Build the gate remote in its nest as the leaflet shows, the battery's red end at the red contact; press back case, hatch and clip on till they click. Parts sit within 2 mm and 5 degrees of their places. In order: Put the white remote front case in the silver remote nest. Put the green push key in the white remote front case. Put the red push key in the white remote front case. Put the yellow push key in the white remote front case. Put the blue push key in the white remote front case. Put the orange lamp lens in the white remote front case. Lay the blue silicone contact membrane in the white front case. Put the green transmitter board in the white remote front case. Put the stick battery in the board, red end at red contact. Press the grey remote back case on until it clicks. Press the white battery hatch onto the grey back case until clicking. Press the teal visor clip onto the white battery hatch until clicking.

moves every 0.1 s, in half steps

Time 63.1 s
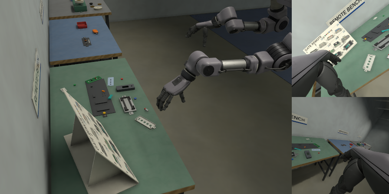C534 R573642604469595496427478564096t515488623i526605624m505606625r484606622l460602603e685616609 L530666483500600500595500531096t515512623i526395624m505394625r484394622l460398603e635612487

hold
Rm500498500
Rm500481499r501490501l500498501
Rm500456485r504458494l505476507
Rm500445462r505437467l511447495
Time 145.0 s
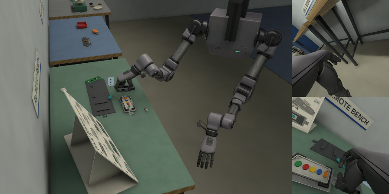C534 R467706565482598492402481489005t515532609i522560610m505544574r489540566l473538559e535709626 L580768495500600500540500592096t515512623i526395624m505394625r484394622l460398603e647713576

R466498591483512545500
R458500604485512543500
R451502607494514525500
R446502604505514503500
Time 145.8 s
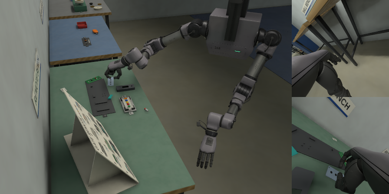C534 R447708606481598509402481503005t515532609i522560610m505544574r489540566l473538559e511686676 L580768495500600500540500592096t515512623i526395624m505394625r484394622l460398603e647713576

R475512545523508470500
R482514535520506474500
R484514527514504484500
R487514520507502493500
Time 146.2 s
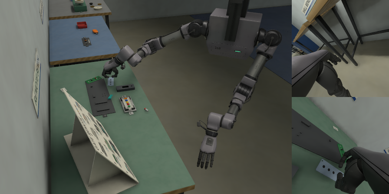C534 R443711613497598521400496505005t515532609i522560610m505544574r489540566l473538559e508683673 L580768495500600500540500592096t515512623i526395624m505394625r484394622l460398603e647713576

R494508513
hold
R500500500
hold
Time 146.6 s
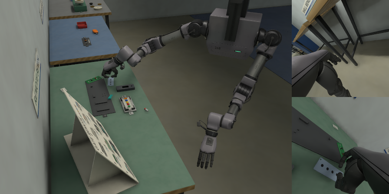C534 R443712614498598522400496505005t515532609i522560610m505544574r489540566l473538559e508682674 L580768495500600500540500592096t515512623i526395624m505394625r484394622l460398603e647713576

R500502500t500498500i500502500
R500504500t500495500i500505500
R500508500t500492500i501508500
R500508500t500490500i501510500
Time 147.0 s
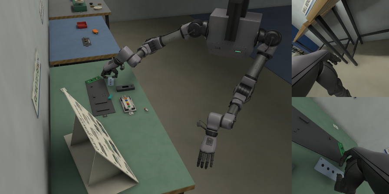C534 R443713614498598522400496505014t515526608i523567610m505544574r489540566l473538559e508683674 L580768495500600500540500592096t515512623i526395624m505394625r484394622l460398603e647713576

R502508502t500490502i501509500
R500508502t500494501
R500508500t500497500i500502500
R500508498t500500499
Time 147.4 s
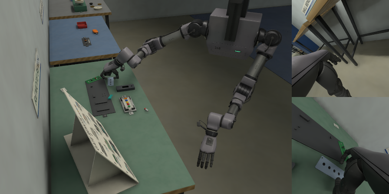C534 R443714614497598522400496505025t515519609i523574610m505544574r489540566l473538559e509684674 L580768495500600500540500592096t515512623i526395624m505394625r484394622l460398603e647713576

R500510498
R500512500
R500514502
R500512502
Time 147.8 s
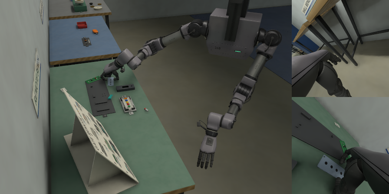C534 R443717614497598522400496505024t515519609i523574610m505544574r489540566l473538559e510685674 L580768495500600500540500592096t515512623i526395624m505394625r484394622l460398603e647713576

R500508500
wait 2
Rt501503500i500498500
Rt501506500i500495500
hold
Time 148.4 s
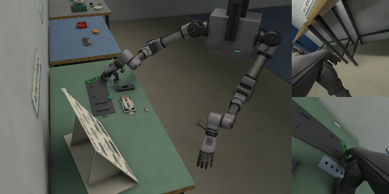C534 R443717614497598521400496505022t515521608i523572610m505544574r489540566l473538559e510686673 L580768495500600500540500592096t515512623i526395624m505394625r484394622l460398603e647713576

R502504500i499495500
Rt500499500i500499500
Rt500500499i500497499m500500499r500500499l500500499
Rt500501499m500500497r500500497l500500497
R502498502t500502500i499496499
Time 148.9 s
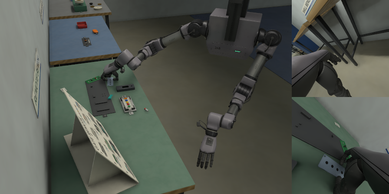C534 R443717614497598521400496505019t515522608i523569609m505544572r489540564l473538557e510686673 L580768495500600500540500592096t515512623i526395624m505394625r484394622l460398603e647713576

R502490502m500500497r500500497
R502484500t501503499m500500497r500500497l500500498
R500480500i500498499m500500497l500501498
R498478500t500503499r500501498
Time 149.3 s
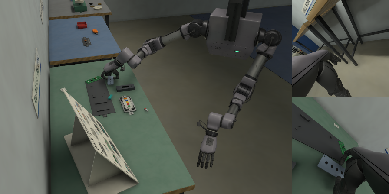C534 R443714614497598522400496505019t516522608i523569610m505544569r489540561l473538555e509684674 L580768495500600500540500592096t515512623i526395624m505394625r484394622l460398603e647713576

R500478500i500497499
R500486498
hold
R500500500
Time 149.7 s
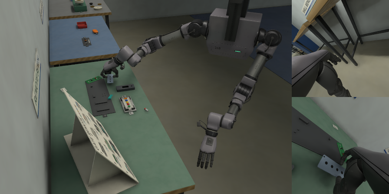C534 R443712614497598521400496505019t515522608i523569610m505544568r489541560l473538555e508682674 L580768495500600500540500592096t515512623i526395624m505394625r484394622l460398603e647713576

hold
R502498500
R508492489498498502500
R514484473493498509500
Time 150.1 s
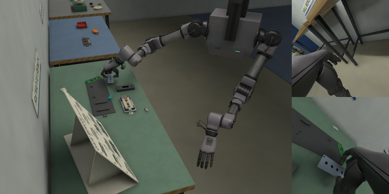C534 R444710613496598521400495504019t515522608i523569610m505544568r489541560l473538555e508682674 L580768495500600500540500592096t515512623i526395624m505394625r484394622l460398603e647713576

R524482460487496520500
R534484446481494534500
R543488432475492543500
R551490417471492547500
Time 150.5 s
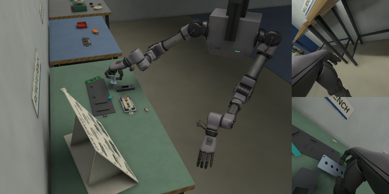C534 R450707599470595505405470503019t515522608i523569610m505544568r488541560l473538555e514693670 L580768495500600500540500592096t515512623i526395624m505394625r484394622l460398603e647713576

R553494406476492540500
R554496398485492531500
R551498394496492513500
R549500395507492493500t501503499i500496499m500500499
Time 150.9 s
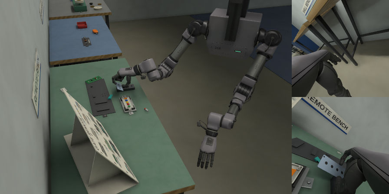C534 R462705578455589495410455500019t515522608i523569610m505544568r488541560l473538555e535714647 L580768495500600500540500592096t515512623i526395624m505394625r484394622l460398603e647713576

R542502398518492475500
R537504403524492464500
R531504418524492462500i500497499
R526506435520494464500t500502500
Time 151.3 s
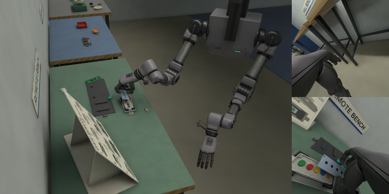C534 R470707559479597509403480490019t516522608i523569610m505544567r488541560l473538555e542710617 L580768494500600500540500592096t515512623i526395624m505394625r484394622l460398603e647713576

R520510450517496469500m500500501
R516512459514496475500
R513510469508496487500
R511510478503498493500
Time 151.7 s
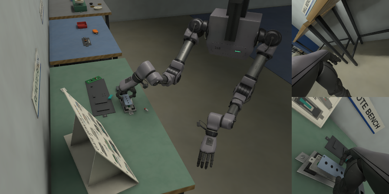C534 R474709551493598517401496486019t516522609i523569610m505544568r489541560l473538555e543702604 L580768495500600500540500592096t515512623i526395624m505394625r484394622l460398603e647713576

R506508489t500503499i500497499
hold
hold
R500500500
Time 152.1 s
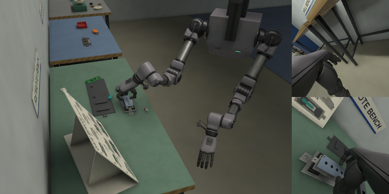C534 R474710550494598517401496486019t516522609i523569610m505544568r489541560l473538555e544701603 L580768495500600500540500592096t515512623i526395624m505394625r484394622l460398603e647713576

hold
hold
R498502498500498498500
hold
R498504498
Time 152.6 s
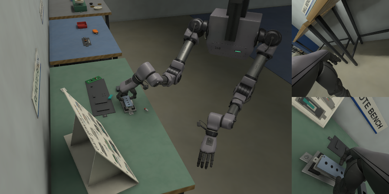C534 R474710550495598517401497485019t516522609i523569610m505544568r489541560l473538555e543701603 L580768495500600500540500592096t515512623i526395624m505394625r484394622l460398603e647713576

R500506500
R500508500
R500508500
R500506500
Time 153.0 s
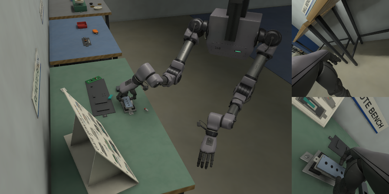C534 R474711550495598517401497485019t516522609i523569610m505544568r488541560l473538555e544701603 L580768495500600500540500592096t515512623i526395624m505394625r484394622l460398603e647713576

R500504500
hold
R500502500
hold
hold
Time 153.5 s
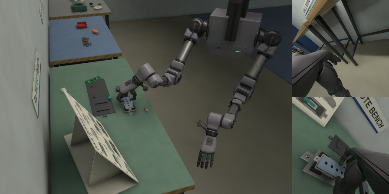C534 R474712549495598517401497485019t516522609i523569610m505544568r488541560l473538555e544702604 L580768495500600500540500592096t515512623i526395624m505394625r484394622l460398603e647713576

Rt500502499i500498499
Rt500499500i500499500
Ri500501500
hold
Rt500498500i500504500m500500501r500500501l500500501
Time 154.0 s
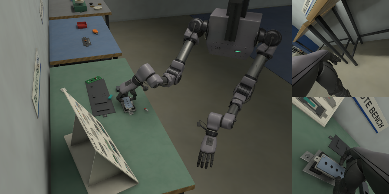C534 R474712549495598517401497485020t515521609i523569610m505544568r488541560l473538555e544702604 L580768495500600500540500592096t515512623i526395624m505394625r484394622l460398603e647713576

Rt500496500i500505500m500500503r500499503l500499503
Rt500497500m500500504r500499504l500499504
Rt500499500m500500504r500500504
Rm500500503r500500503l500500502
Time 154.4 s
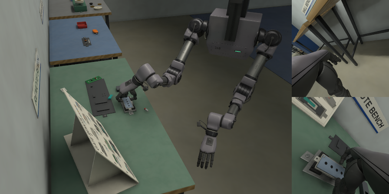C534 R474712549495598517401497485026t515518609i523574610m505544572r489540564l473537558e544702604 L580768495500600500540500592096t515512623i526395624m505394625r484394622l460398603e647713576

hold
R500498500
R500494500
R500488500
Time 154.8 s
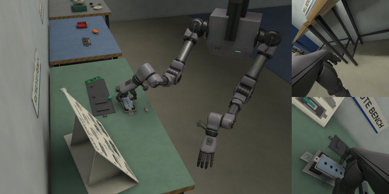C534 R474711550495598517401497485026t515518609i523574610m505544574r489540566l473538559e544702603 L580768495500600500540500592096t515512623i526395624m505394625r484394622l460398603e647713576

R500484500
R500480500
R500478500
R493480507498502502500
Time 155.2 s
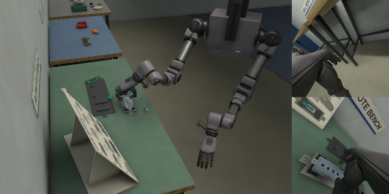C534 R474707550494598517401497485026t515518609i523574610m505544574r489540566l473538559e543700602 L580768495500600500540500592096t515512623i526395624m505394625r484394622l460398603e647713576

R481486521495508507500
R472492537490516514500
R463494549482524523500
R457494558473528533500
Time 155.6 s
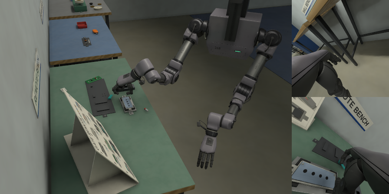C534 R467705558483598508401483500026t515518609i523574610m505544574r489540566l473538559e540703609 L580768495500600500540500592096t515512623i526395624m505394625r484394622l460398603e647713576

R450496567466532538500
R440498577462536539500
R431500586461538535500
R425502587463536524500
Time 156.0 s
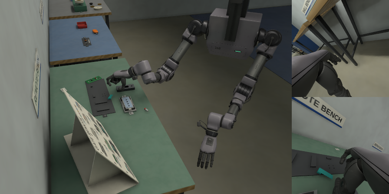C534 R453704574458590490413463533026t515518609i523574610m505544574r489540566l473538559e535710628 L580768495500600500540500592096t515512623i526395624m505394625r484394622l460398603e647713576

R422502590467536511500
R419502588477536496500
R417504587487538480500
R418504580495538468500
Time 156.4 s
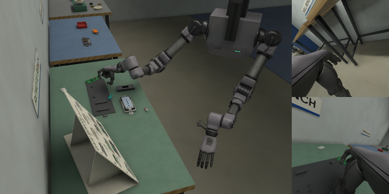C534 R435706593460591488424475560026t515518609i523574610m505544574r489540566l473538559e521703643 L580768495500600500540500592096t515512623i526395624m505394625r484394622l460398603e647713576

R421504576504538461500
R429508571509538458500
R441510558512534462500
R455512544511528470500
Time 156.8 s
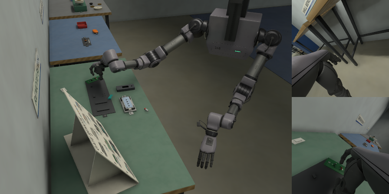C534 R421708608486599500438491578026t515518609i523574610m505544574r489540566l473538559e511688633 L580768495500600500540500592096t515512623i526395624m505394625r484394622l460398603e647713576

R467512532511522478500
R476514524508516487500
R481514519505508495500
R488512512504504499500
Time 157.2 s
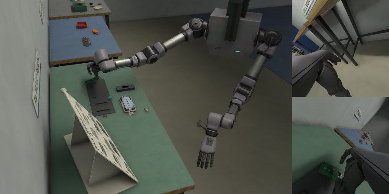C534 R416710613495600505445493583026t515518609i523574610m505544574r489540566l473538559e508675623 L580768495500600500540500592096t515512623i526395624m505394625r484394622l460398603e647713576

R495506505
hold
R500500498500498500500
hold
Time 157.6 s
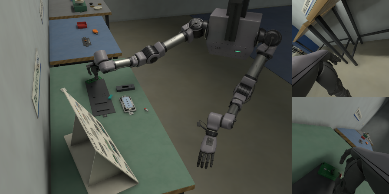C534 R416711613495600506445493583026t515518609i523574610m505544574r489540566l473538559e507674622 L580768495500600500540500592096t515512623i526395624m505394625r484394622l460398603e647713576

hold
R500506500t500498500i500502500
R500514500
R500518498
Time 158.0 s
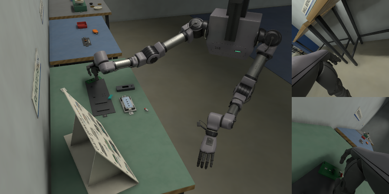C534 R416713614495600506445493583028t515517609i524576610m505544574r489540566l473538559e508674622 L580768495500600500540500592096t515512623i526395624m505394625r484394622l460398603e647713576

R502518500
R500516500
R500514500
R500508498
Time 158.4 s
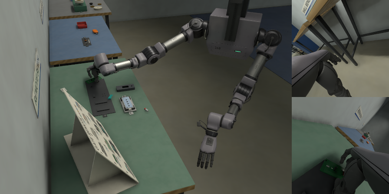C534 R416716614495600506445493583028t515517609i524576610m505544574r489540566l473538559e508675622 L580768495500600500540500592096t515512623i526395624m505394625r484394622l460398603e647713576

R500506500
R500504500
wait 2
Rt501505500i500496500
Rt500507500i499495500
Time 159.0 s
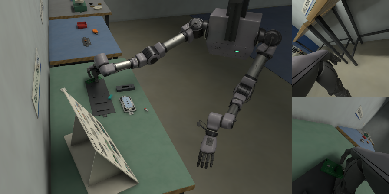C534 R416716613495600505445493583025t515518608i523574610m505544574r489540566l473538559e508675622 L580768495500600500540500592096t515512623i526395624m505394625r484394622l460398603e647713576

Ri499495500
Ri499495499
Ri499495500
Rt500498501i500499500
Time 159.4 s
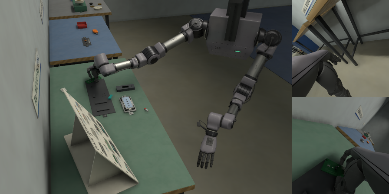C534 R416716613495600505445493583019t515522608i523569610m505544574r489540566l473538559e508675622 L580768495500600500540500592096t515512623i526395624m505394625r484394622l460398603e647713576

Rt501500500i500498499
Rt501502499i500497498m500500497r500500497l500500497
R502498500
R502492500t500504500i500495499m500500497r500500497
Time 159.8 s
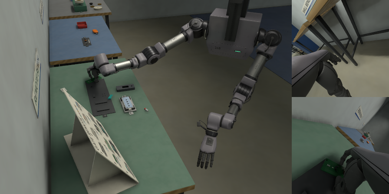C534 R416716613495600505445493583019t516522608i523569609m505544571r489540563l473538557e508675622 L580768495500600500540500592096t515512623i526395624m505394625r484394622l460398603e647713576

R500484500t500504499m500500497r500500497l500500498
R498480500m500500497l500500498
R498478500m500500497r500500497l500500498
R500478500
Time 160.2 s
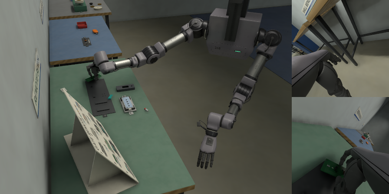C534 R416712613495600506445493583019t515522608i523569610m505544568r489540560l473538554e508675622 L580768495500600500540500592096t515512623i526395624m505394625r484394622l460398603e647713576

R500484500m500500497r500501498l500501498
R500492500
hold
Rm500501499r500501499l500501499
hold
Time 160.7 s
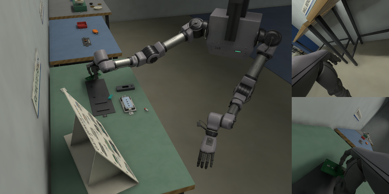C534 R416710613495600506445493583019t515522608i523569610m505544565r488541558l473539552e507674622 L580768495500600500540500592096t515512623i526395624m505394625r484394622l460398603e647713576

R505496495500498502500
R515486483499494504500
R528480471495488509500
R536480462491478518500
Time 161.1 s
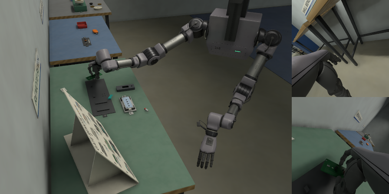C534 R419707610491600504442492581020t515522608i523569610m505545565r488542558l472539552e509680626 L580768495500600500540500592096t515512623i526395624m505394625r484394622l460398603e647713576

R547482454488470526500
R567484436485464535500
R580486422484458541500
R587492413488456538500
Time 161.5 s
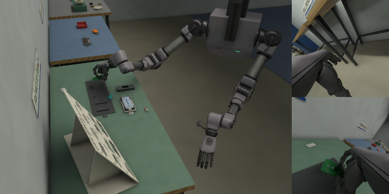C534 R431703597467594490426482565020t515522608i523569610m505545565r488542558l472539552e516697641 L580768495500600500540500592096t515512623i526395624m505394625r484394622l460398603e647713576

R586494409495456531500
R584496407504458522500
R582500405512458510500
R579504404519458495500
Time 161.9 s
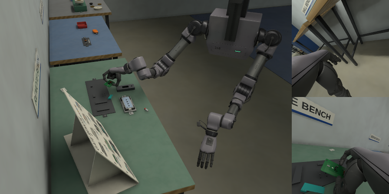C534 R449703577458588480414468539020t515522608i523569610m505545565r488542558l472539552e529709638 L580768495500600500540500592096t515512623i526395624m505394625r484394622l460398603e647713576

R576504406524460484500
R570506409526460475500
R562510419525462469500
R552514433523466468500
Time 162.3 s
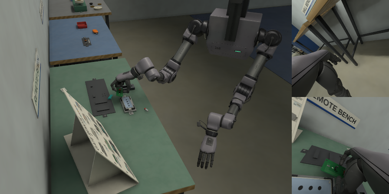C534 R465704558478597487402479506020t515522608i523569610m505545565r488542558l472539552e538708619 L580768495500600500540500592096t515512623i526395624m505394625r484394622l460398603e647713576

R542516446519470470500
R534516458514474477500
R525514467508480485500
R520516474504488489500
